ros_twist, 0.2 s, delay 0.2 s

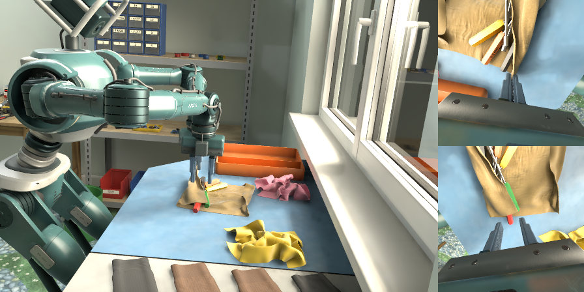R 434 -131 831, 0 1 -100, 100 0 0, 36. L 399 79 793, 5 0 -100, -100 0 -5, 2. Base. Camera 541 -1229 1242, -6 96 -28, 100 7 6

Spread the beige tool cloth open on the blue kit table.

right_twist: {linear: {x: 0.000, y: 0.000, z: 0.000}, angular: {x: 0.00, y: 0.00, z: 0.00}}
right_gripper: {position: 0.036}
left_twist: {linear: {x: -0.051, y: 0.004, z: 0.029}, angular: {x: 0.00, y: -0.16, z: 0.00}}
left_gripper: {position: 0.000}
cmd_vel: {linear: {x: 0.000, y: 0.000}, angular: {z: 0.00}}
